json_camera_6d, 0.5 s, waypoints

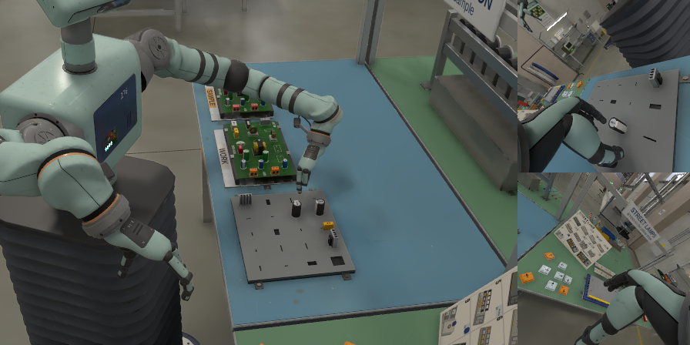R -148 153 817, -4 80 60, 96 19 -19, 81, tips 13 -10 103, 18 89 104, 3 90 105. L 121 31 1568, -6 79 61, 37 -55 75, 29, tips 13 -11 105, 13 -68 106, 6 -36 62. Base. Camera 1040, 4 -80 -60
{"right": {"position": [-0.148, 0.153, 0.817], "rotation": [0.270, -0.568, 0.777, 0.962, 0.194, -0.192], "gripper": 0.081, "thumb": [0.013, -0.010, 0.103], "index": [0.018, 0.089, 0.104], "middle": [0.003, 0.090, 0.105]}, "left": {"position": [0.121, 0.031, 1.568], "rotation": [-0.928, -0.265, 0.262, 0.369, -0.548, 0.751], "gripper": 0.029, "thumb": [0.013, -0.011, 0.105], "index": [0.013, -0.068, 0.106], "middle": [0.006, -0.036, 0.062]}, "base": [0.000, 0.000, 0.000]}

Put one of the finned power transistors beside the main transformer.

{"right": {"position": [-0.148, 0.154, 0.816], "rotation": [0.270, -0.570, 0.776, 0.962, 0.193, -0.192], "gripper": 0.081, "thumb": [0.013, -0.010, 0.103], "index": [0.018, 0.089, 0.104], "middle": [0.003, 0.090, 0.105]}, "left": {"position": [0.192, 0.135, 1.465], "rotation": [-0.977, 0.092, -0.195, -0.211, -0.596, 0.775], "gripper": 0.029, "thumb": [0.013, -0.011, 0.105], "index": [0.013, -0.068, 0.105], "middle": [0.006, -0.036, 0.062]}, "base": [0.000, 0.000, 0.000]}
